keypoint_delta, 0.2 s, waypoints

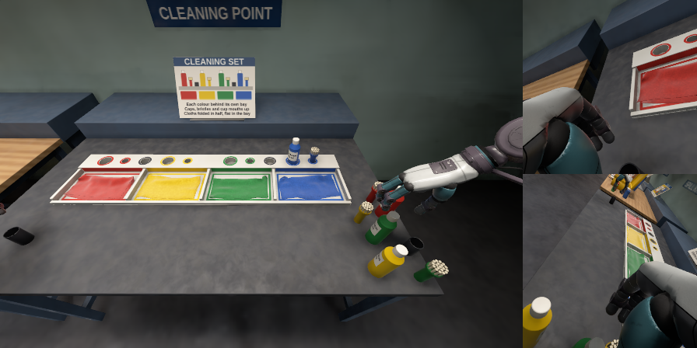R 393 434 298, 1 100 0, -98 1 20, 67, tips 21 14 153, 30 102 154, 5 102 155. L -822 504 291, 0 100 0, 48 0 -88, 60, tips 21 -18 154, 30 -98 155, 6 -98 155. Base. Head 0 46. Camera 635, 0 72 70, 100 0 0

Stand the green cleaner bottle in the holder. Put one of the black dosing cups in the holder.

R500506500504500499495500501t500499500i500500500m500500500 L500505500502500496498500504t500501500i500500500m500500500 B500500500 E500500
